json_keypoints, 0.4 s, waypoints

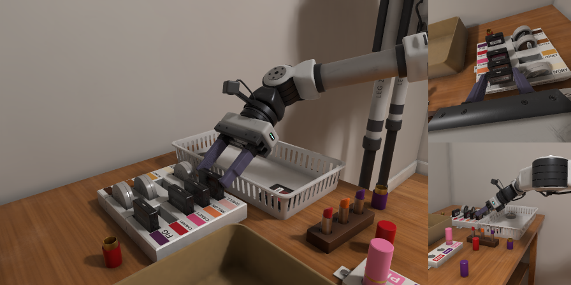R 875 -225 65, 80 -12 -59, -15 -99 0, 55. Camera 1246 111 316, -69 -63 -36, -66 75 -3
{"arm": {"points": [778.7, -209.8, 136.0, 880.4, -187.3, 65.4, 868.9, -261.7, 65.3]}}

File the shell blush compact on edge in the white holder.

{"arm": {"points": [778.7, -209.8, 126.9, 880.0, -189.7, 56.4, 869.3, -259.3, 56.3]}}
